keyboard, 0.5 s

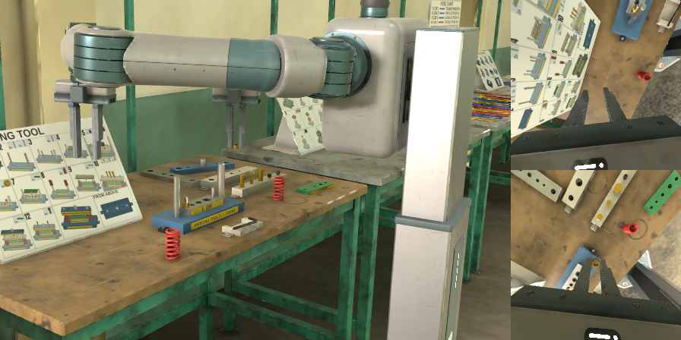R -44 393 1857, 0 100 0, 98 0 -18, 20. L -378 349 1501, 0 100 0, 98 0 -18, 37. Base. Camera 579, 1 24 97, 100 -3 0

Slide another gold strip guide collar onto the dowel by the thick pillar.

R> a41 f43 s51 x19 L> a1 s1
